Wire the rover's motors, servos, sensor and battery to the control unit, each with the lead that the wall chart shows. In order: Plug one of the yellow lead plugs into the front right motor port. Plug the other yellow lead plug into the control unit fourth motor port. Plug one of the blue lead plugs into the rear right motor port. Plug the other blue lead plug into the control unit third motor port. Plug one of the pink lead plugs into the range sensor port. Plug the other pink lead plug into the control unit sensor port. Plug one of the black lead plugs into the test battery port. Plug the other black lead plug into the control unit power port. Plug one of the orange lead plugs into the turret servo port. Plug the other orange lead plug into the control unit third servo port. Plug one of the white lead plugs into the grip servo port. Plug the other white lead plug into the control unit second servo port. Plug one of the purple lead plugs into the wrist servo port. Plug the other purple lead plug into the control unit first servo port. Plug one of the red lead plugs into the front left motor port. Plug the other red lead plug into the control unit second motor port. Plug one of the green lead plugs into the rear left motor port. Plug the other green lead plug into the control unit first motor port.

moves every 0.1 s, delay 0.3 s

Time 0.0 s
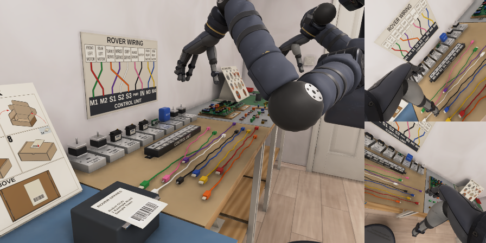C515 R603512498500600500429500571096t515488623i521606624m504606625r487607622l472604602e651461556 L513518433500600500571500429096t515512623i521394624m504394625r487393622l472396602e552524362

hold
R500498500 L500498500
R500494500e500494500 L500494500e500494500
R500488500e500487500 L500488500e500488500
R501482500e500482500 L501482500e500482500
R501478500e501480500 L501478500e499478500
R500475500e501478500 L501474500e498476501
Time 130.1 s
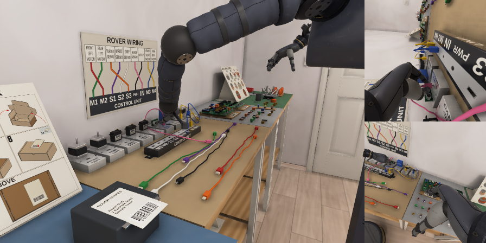C515 R623514561481594472417500555096t515488623i521606624m504606625r487607622l472604602e725464529 L480574517449566555441519421000t513461624i516440626m507455563r490457556l478458551e497496411

L498510498499499500500i508537480
L498509498
hold
L498508498498500500500
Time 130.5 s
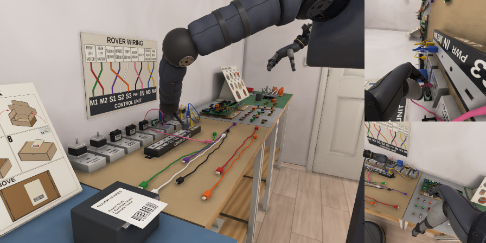C515 R623514560481594472417499555096t515488623i521606624m504606625r487607622l472604602e725464529 L480574517448566554442520421000t512461624i516440626m507455563r490457556l478458551e497497411

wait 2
L498510497497501501500
L498511497497502501500
L498512496497502501500
L497513496496502501500t511466482
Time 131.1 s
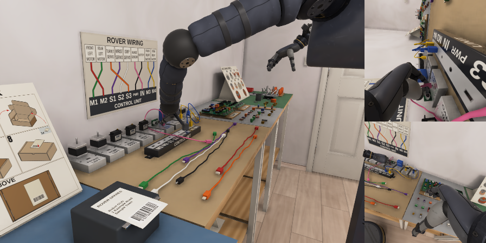C515 R623514560481594472417500555096t515488623i521606624m504606625r487607622l472604602e725464529 L480574517447566554443520420000t512461624i515440626m507455563r490457556l478458551e498498411

hold
hold
L498509496498500500500
hold
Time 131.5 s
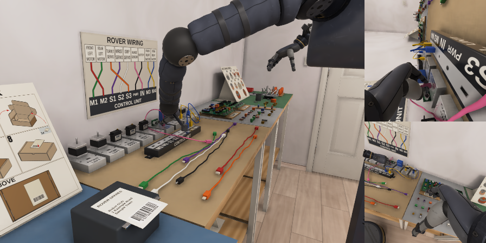C515 R623514561481594472417499555096t515488623i521606624m504606625r487607622l472604602e725464529 L480575517448566554440517422000t511460623i515440626m507455563r490457556l478458551e497496412

hold
L498510496499499498500
L497512496500499498500t512467483
L497513496496499502500
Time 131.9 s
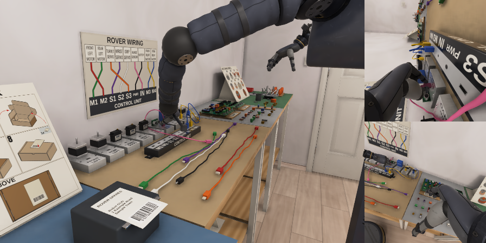C515 R623514561481594472417500555096t515488623i521606624m504606625r487607622l472604602e725464529 L480576517448566555439516422000t511460623i515440626m507455563r490457556l478458551e497496413

L498513496492499504500t508467483i508539479
L497513496494499502500
L497512496499499498500
hold
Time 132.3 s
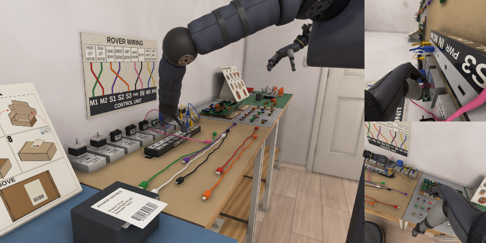C515 R623514560481594472417499555096t515488623i521606624m504606625r487607622l472604602e725464529 L480576517447565554440517422000t511460623i515439626m507455563r490457556l478458551e497497412

L496511496499500499500
hold
hold
hold
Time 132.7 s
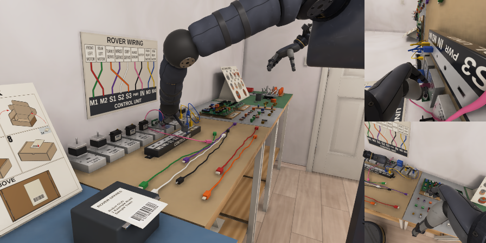C515 R623514560481594472417499555096t515488623i521606624m504606625r487607622l472604602e725464529 L480576517447566553441516421000t508459623i515439627m507455563r490457556l478458551e498498412

hold
Le503508497
Le505512494
Le506512495
hold
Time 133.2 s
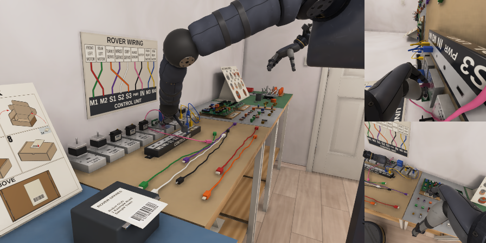C515 R623514560481594472417499555096t515488623i521606624m504606625r487607622l472604602e725464529 L480576517447566554440516421000t508458623i515439627m507455563r490457556l478458551e498497412

L497510497t506483493i504522492e503506498
L498508498498501500500t500501500i500501500e501503500
L499506499t500501500i499499500
L499502502499501499500t501503500i499498499
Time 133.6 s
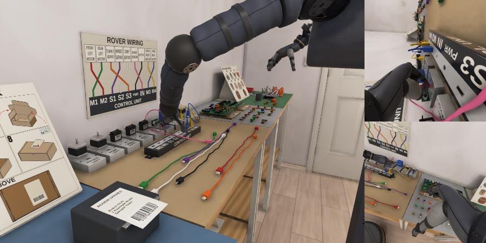C515 R623514560481594472417499555096t515488623i521606624m504606625r487607622l472604602e725464529 L480576517447566554440516421000t508458623i515439627m507455563r490457556l478458551e499501410

L500500502t501504500i500498499
Lt503509501i500494499m500500502r500501502l500501501
L503496499t505512501i500492499m500500504r500502504l500502505
L506490495500501500500t505510501i500495499m500501504r500501503l500501504
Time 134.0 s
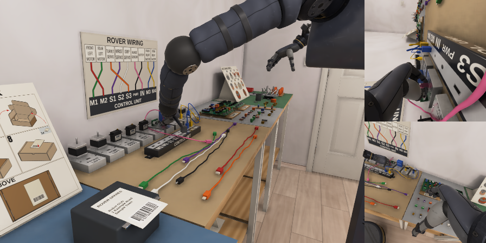C515 R622514561481594472417500555096t515488623i521606624m504606625r487607622l472604602e725464529 L480577517448567553440516422000t507461623i515436627m507455563r490457556l478458551e499501410

L511482488499501501500t504506501i500501500m500501508r500501506l501502504
L518472481498500502500r500501505l501501504
L526462476495500503500m500500505r500501505l501501504
L529454472492498504500t501500500r500500502l500500502e511503456
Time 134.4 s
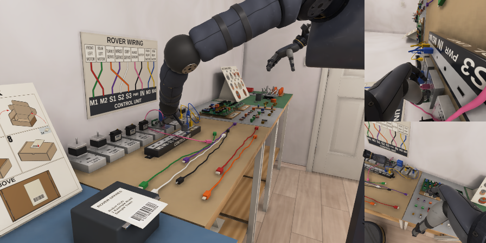C515 R622514561481594472417500555096t515488623i521606624m504606625r487607622l472604602e725464529 L482575516449567554439515422016t513473624i515429625m507456567r490459560l478460555e499500405

L530450472489493499500r500500501l500500501e506494466
L531450475488486491500
L530455479488481483500
L527463483489477478500
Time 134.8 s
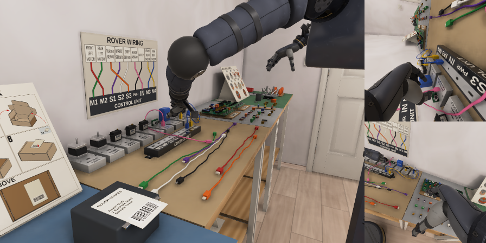C515 R622514560481594472417500555096t515488623i521606624m504606625r487607622l472604602e725464529 L493558505445570546440506420016t514475624i515431626m507456574r490460565l479461559e503502387

L525476485491476476500
L525489485493476475500
L525504485495476474500
L524519484497477474500
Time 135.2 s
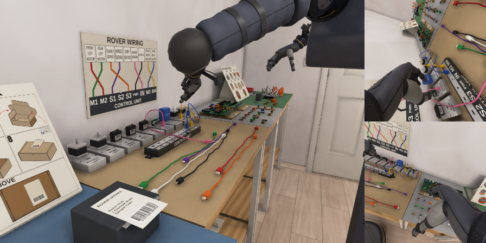C515 R622514561481594472417500555096t515488623i521606624m504606625r487607622l472604602e725464529 L505541495456588519466503406016t515475624i515431626m507456574r490460566l479461559e503500386

L524534483498477474500
L523544482500477475500
L519548485501480479500
L514548489501486485500
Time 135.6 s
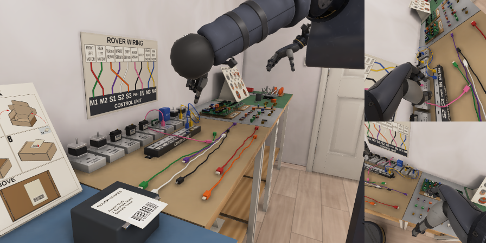C515 R622514561481594472417500555096t515488623i521606624m504606625r487607622l472604602e725464529 L517546487488599503501503400016t515475624i515431626m507456574r490460566l479461559e506504382

L508541494501492491500
L504533497
L501521499
L500509500
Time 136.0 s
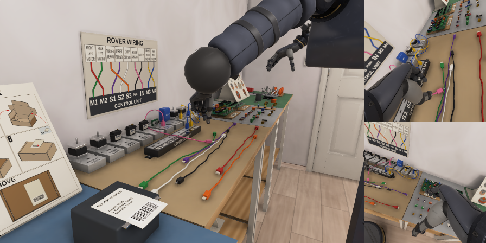C515 R622514561481594472417500555096t515488623i521606624m504606625r487607622l472604602e725464529 L525566482515599504527500404016t515475624i515431626m507456574r490460566l479461559e514512376

L500502500500500500500
hold
hold
L499502501502501492500
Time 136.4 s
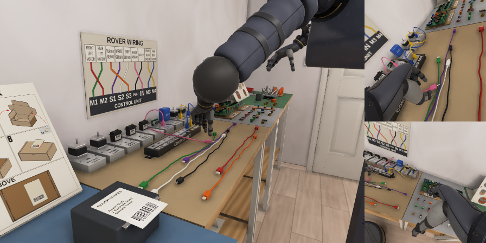C515 R622514561481594472417500555096t515488623i521606624m504606625r487607622l472604602e725464529 L526573481517599505528500404016t515475624i515431626m507456574r490460566l479461559e516514376

L497505501504502484500
L495507501505502480500
L494508501506502478500e494494502
L493510501506501477500e504508504
L495512501506501477500e512518506
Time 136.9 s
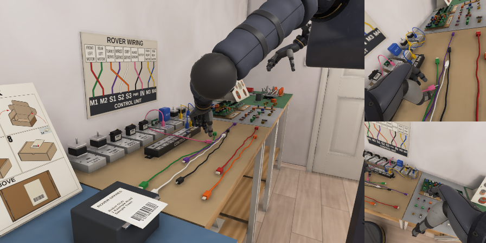C515 R623514561481594472417500555096t515488623i521606624m504606625r487607622l472604602e725464529 L526574482531595508526499404016t515475624i515431626m507456574r490460566l479461559e513510377

L498513501506501481500e515522509
L500516501505501486500e515521510
L501515501502501492500
hold
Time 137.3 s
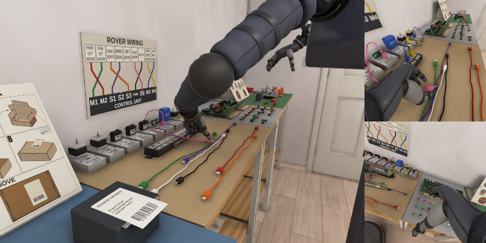C515 R622514561481594472417500555096t515488623i521606624m504606625r487607622l472604602e725464529 L525578482557581513524499403016t515475624i515431626m507456574r490460566l479461559e515513378

hold
hold
L501501500t499495500i500506500
hold
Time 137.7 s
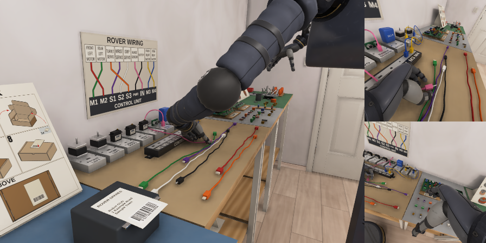C515 R622514561481594472417500555096t515488623i521606624m504606625r487607622l472604602e725464529 L525582483568572516523500403016t516475624i515431626m507456574r490460566l479461559e519519382

Lt499495500i500507500
Lt499495500i501507500
L500501500501500500500t499495500i501507500
Lt499494500i501507500
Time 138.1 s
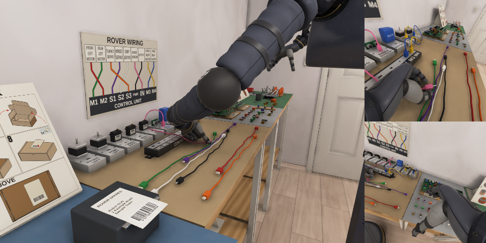C515 R622514561481594472417500555096t515488623i521606624m504606625r487607622l472604602e725464529 L525582483568572515523499403011t516472625i515436626m507456574r490460566l479461559e519519382

Lt499493499i501507499
Lt498492499i500502499
Lt499492498i501507498
Lt499487496i502513496m500500498r500500498l500499498
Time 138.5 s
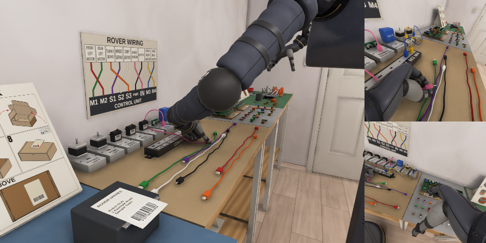C515 R622514561481594472417500555096t515488623i521606624m504606625r487607622l472604602e725464529 L525582483568572516523500403004t517469625i516443627m507456574r490460566l479461559e519519382

Lt499482494i503519493m500500497r500500497l501500497
Lm500500497r500500497l501499497
Lm500500497r500500497l501499498
Lm500500497r500500497l500500498
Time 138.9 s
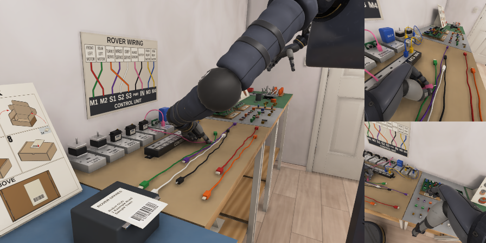C515 R622514561481594472417500555096t515488623i521606624m504606625r487607622l472604602e725464529 L525583483568572516523500403002t517468625i516445626m507456573r490460564l479461558e519519382

Lm500500497r500500497l500500498
hold
Lm500500497r500499497l500499498
hold
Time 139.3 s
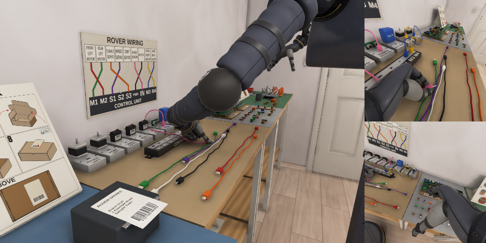C515 R622514561481594472417500555096t515488623i521606624m504606625r487607622l472604602e725464529 L525583483568572516523500403002t517468625i516445626m507456568r490460560l479460554e519519382

Lm500500497l500499498
Lr499499498
L501499500
L501493500m500499498r500499499l500499499
L500486500
L499478500
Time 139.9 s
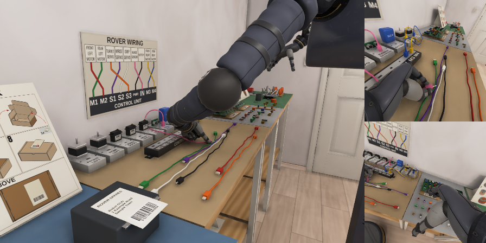C515 R622514561481594472417500555096t515488623i521606624m504606625r487607622l472604602e725464529 L525582483568572516523500403002t517468625i516445626m507456564r490458557l479459551e519519382

L500476500
L500485500
L500495500
hold
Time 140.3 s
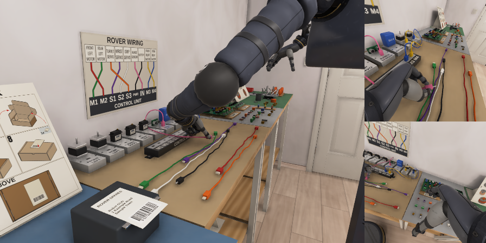C515 R622514561481594472417500555096t515488623i521606624m504606625r487607622l472604602e725464529 L525575483567572516523500403002t515467625i516445626m507455562r490458556l478458551e516515379

hold
L500488500
L499474501500501501500
L496462505500505509500
L494456509500510517500
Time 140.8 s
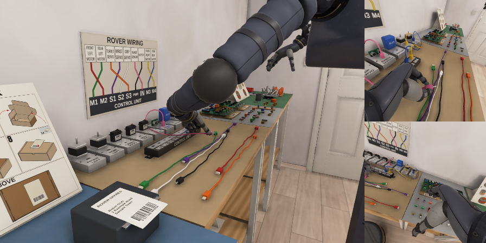C515 R622514561481594472417500555096t515488623i521606624m504606625r487607622l472604602e725464529 L525573483568572516523500403002t515467625i516445626m507455562r490458556l478458551e516514379

L491455513499513525500
L490458515500515530500
L489463516501517531500
L489469515501517531500
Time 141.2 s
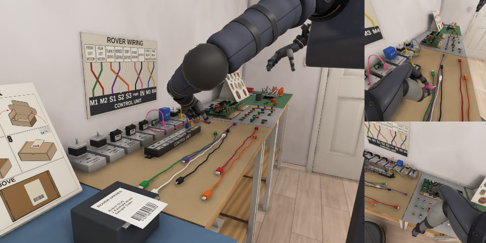C515 R622514561481594472417500555096t515488623i521606624m504606625r487607622l472604602e725464529 L523557485555583510513503401002t515467625i516445626m507455562r490458556l478458551e507503380

L489476514504516532500
L489482514506516532500
L490490513509516531500
L489497513511516530500
